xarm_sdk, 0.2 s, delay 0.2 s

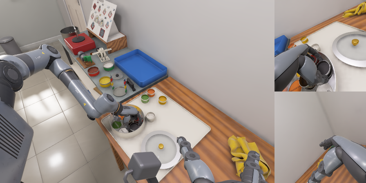R 563 -125 1261, 49 76 -43, 84 -55 -1, 96, tips 17 -13 122, 29 106 123, 6 107 125, -18 107 121. L 465 239 848, 6 -25 -97, -92 -39 5, 30, tips 17 -13 123, 26 -74 125, 6 -45 63, -14 -43 56. Base. Camera 411 -214 1543, 13 70 -70, 97 -23 -5
right.set_servo_cartesian([562.7, -125.1, 1260.7, -178.1, -64.3, 55.2])
right.set_gripper_position(850)
right.move_thumb(16.8, -12.7, 121.9)
right.move_index(29.1, 106.0, 123.5)
right.move_middle(5.6, 107.0, 124.6)
right.move_ring(-18.0, 106.8, 121.1)
left.set_servo_cartesian([464.5, 238.9, 848.2, 177.1, -14.8, -66.0])
left.set_gripper_position(267)
left.move_thumb(17.2, -12.8, 123.5)
left.move_index(26.0, -74.0, 125.0)
left.move_middle(5.6, -44.8, 63.5)
left.move_ring(-13.6, -43.2, 55.9)
base.move(0.0, 0.0, 0.0)

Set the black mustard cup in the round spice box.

left.set_servo_cartesian([463.7, 238.7, 846.1, 177.2, -14.8, -66.0])
left.set_gripper_position(338)
left.move_thumb(17.0, -6.8, 123.5)
left.move_index(26.1, -82.1, 124.9)
left.move_middle(5.6, -44.8, 65.4)
left.move_ring(-13.6, -42.2, 57.9)
base.move(-0.1, 0.0, 0.0)
